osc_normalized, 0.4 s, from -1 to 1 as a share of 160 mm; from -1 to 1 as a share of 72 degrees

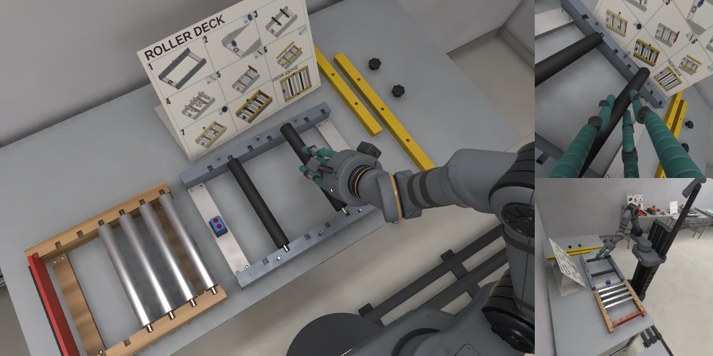R 530 -63 958, 67 2 -75, 75 2 67, 36. Base. Camera 252 252 1783, 32 -23 -92, -49 -87 5

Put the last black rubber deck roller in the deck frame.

[0.001, -0.102, -0.086, 0.002, 0.001, 0.000, 0.49, 0.000, 0.000, 0.000]
